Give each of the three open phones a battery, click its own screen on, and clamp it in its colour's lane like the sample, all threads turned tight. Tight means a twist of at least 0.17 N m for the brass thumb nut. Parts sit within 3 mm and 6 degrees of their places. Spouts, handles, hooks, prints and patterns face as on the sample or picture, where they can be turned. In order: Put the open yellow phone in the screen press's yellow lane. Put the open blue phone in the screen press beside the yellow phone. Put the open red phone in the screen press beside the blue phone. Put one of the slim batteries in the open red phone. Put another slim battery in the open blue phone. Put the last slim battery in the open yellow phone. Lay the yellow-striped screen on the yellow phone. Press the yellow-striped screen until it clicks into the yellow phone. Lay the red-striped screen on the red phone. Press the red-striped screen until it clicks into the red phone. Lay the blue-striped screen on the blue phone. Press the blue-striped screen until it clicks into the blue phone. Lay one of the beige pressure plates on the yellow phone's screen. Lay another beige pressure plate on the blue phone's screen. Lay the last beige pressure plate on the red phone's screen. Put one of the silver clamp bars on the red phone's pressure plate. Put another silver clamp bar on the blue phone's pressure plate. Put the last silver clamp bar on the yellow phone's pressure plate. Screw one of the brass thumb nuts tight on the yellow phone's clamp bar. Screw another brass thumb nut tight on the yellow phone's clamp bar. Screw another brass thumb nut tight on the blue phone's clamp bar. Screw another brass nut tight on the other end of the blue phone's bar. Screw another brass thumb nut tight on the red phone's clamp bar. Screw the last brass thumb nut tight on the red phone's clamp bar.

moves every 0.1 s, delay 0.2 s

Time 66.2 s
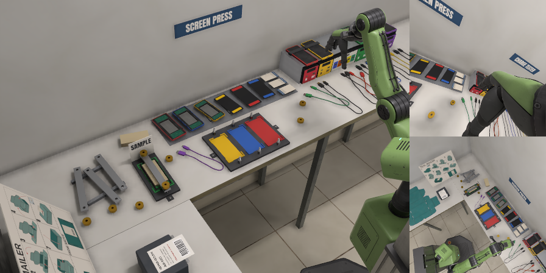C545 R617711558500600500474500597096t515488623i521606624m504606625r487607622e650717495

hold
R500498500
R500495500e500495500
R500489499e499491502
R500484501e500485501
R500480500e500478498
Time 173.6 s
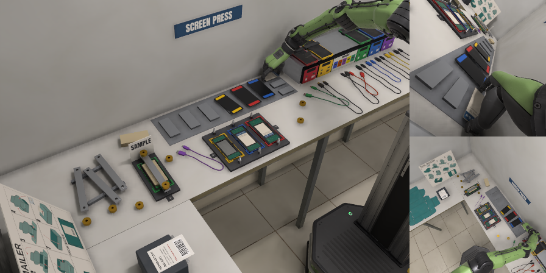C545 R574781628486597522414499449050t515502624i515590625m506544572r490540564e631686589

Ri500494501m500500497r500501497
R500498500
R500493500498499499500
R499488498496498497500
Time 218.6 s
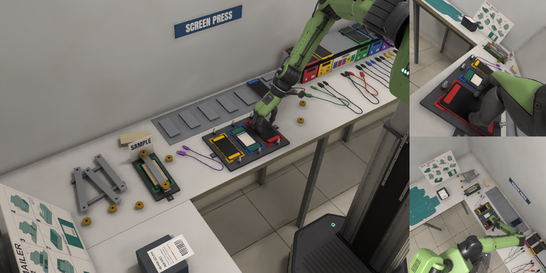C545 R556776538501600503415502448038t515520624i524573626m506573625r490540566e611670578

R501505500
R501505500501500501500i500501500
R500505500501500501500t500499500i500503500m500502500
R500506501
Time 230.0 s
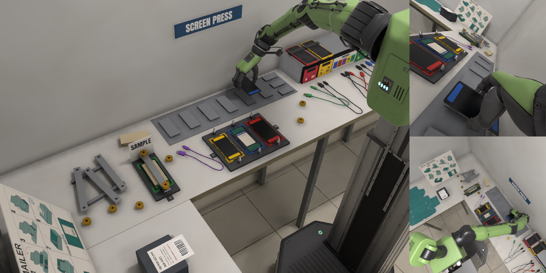C545 R542769596499600499413499451061t515508625i524584626m506583625r490540563e591672567

hold
hold
R495502491500499499500
R487504480500499498500
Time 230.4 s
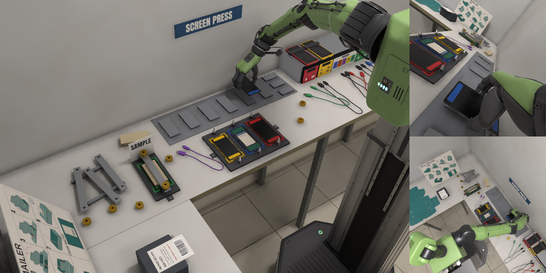C545 R542769596499600499413499451061t515508625i524584626m506583625r490540563e591672567

R481504469500498497500
R478503461500497496500
R478502456500497496500
R480501455500497497500
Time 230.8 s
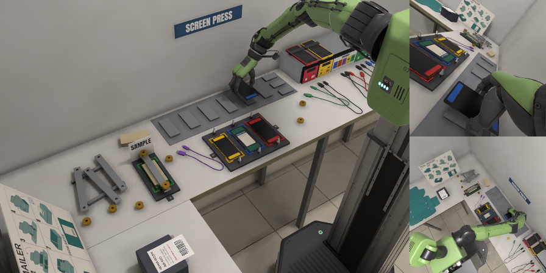C545 R537770588502600499414501449061t515508625i524584626m506583625r490540563e588669568

R482500454501498497500
R484499453501498497500
R489499452501498498500
R495499451502499498500
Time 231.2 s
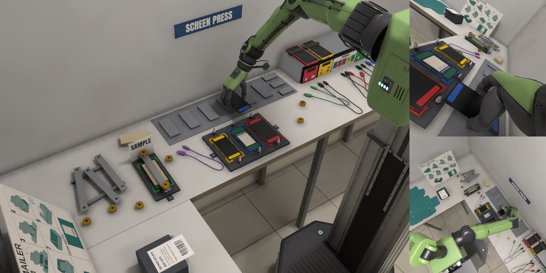C545 R529771571507600500416506446061t515508625i524584626m506583625r490540563e581662568

R502500451502499498500
R509500452502500499500
R517501455
R522500459501502500500
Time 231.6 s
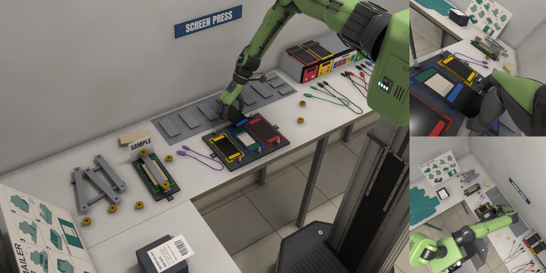C545 R526771547511599503418511444061t515508625i524584626m506583625r490540563e574657567

R521499468501503500500
R517499478500503500500
R509500489
hold
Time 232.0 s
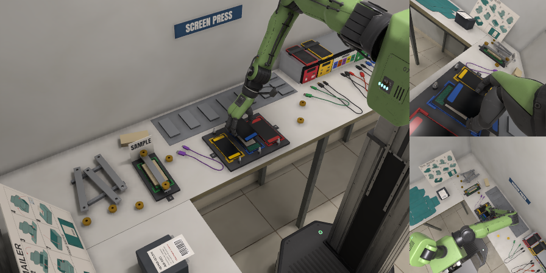C545 R534771529512599505416513447061t515508625i524584626m506583625r490540563e576658567

R500500500
hold
hold
hold
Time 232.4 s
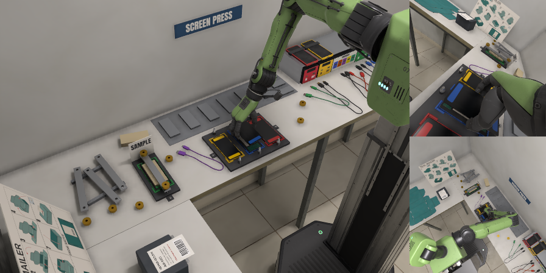C545 R536771527512599505416512448061t515508625i524584626m506583625r490540563e578659568

R501505501498501503500
R502512500497501506500
R503512499497500507500
R502510500498500505500
R500508500498500504500
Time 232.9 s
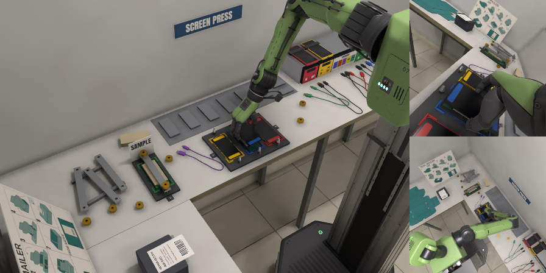C545 R536774527508600502415508448061t515508625i524584626m506583625r490540563e584664568

R499507499498500503500
R500505499499500502500
R501503500
R501501500500500501500
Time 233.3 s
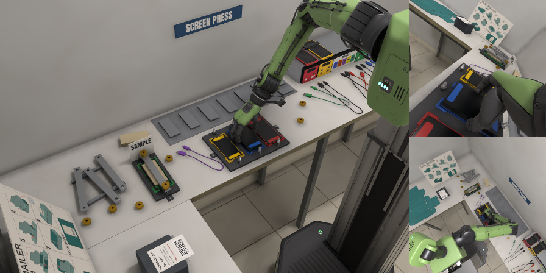C545 R537777527502600499415501448061t515508625i524584626m506583625r490540563e592672567

R500501500
Rt500501500m500499500
Rt500499500i500501500m500501500
Rt500498500i500503500m500502500
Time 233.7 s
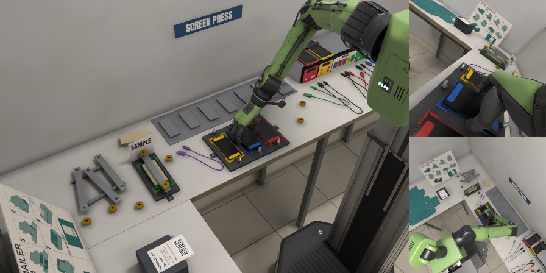C545 R537778526500600499415499448061t515508625i524584626m506583625r490540563e594673567

Rt500496500i500504500m500504500
Rt500496500i500504500m500504500
Rt500498500i500504500m500505500r500500501
Rr500500502
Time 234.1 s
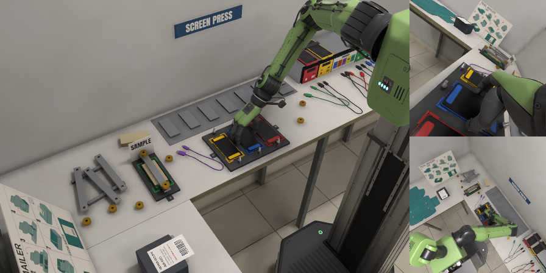C545 R537778527500600499415499448065t515506625i524586626m506585625r490540563e594673567

R500499500
R500496500500500498500r500500502
R500493500500500497500
hold
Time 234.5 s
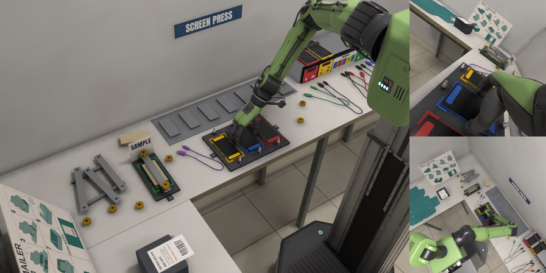C545 R537778527500600499415499448071t515504625i524590626m506590625r490540564e594673567

hold
hold
R500499500t500507500i500493500m500492500
Rt500511500i500489500m500488500
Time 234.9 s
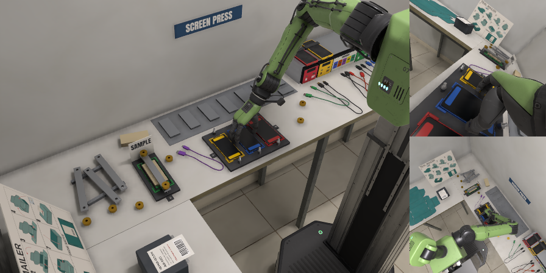C545 R537777527503600499415502448071t515504625i524590626m506590625r490540566e591670568

Rt500511500m500488500
Rt500510500i500489500m500488500
Rt500510500i500495500m500495500
Rt500503500i500494500m500495500
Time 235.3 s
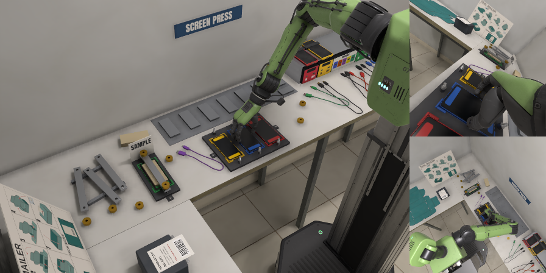C545 R536776527503600499415502448053t515513625i524581626m506580626r490540566e591670568

Rt500503500i500496500
Ri500497499
Rt500503499i500498499m500498499r500500499
Rt500502500i500499500m500499500r500500501
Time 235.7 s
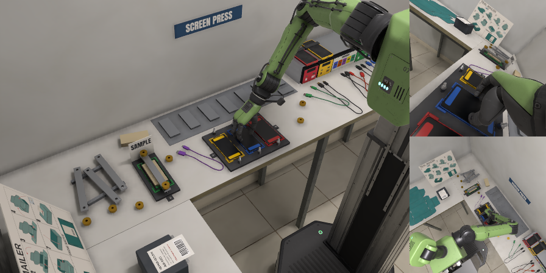C545 R537776527503600499415502448038t515519625i524573626m506572626r490540566e591670568

hold
Rr500500501
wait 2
R502503500500501501500
R503506501501502501500
R503506501501502502500
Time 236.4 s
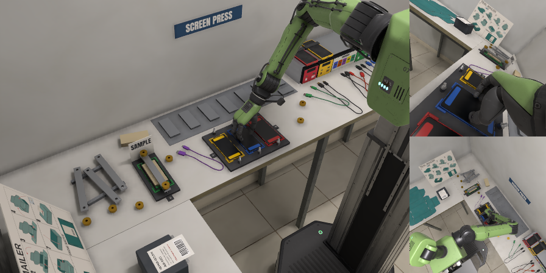C545 R536776527503600499415502448034t515522625i524571626m506571626r490540566e591670568

R502505500m500501500
R502506501501500501500i500501500
R501507502501500501500t501499500i500503500m501503500
R501508503i500504500m501504500
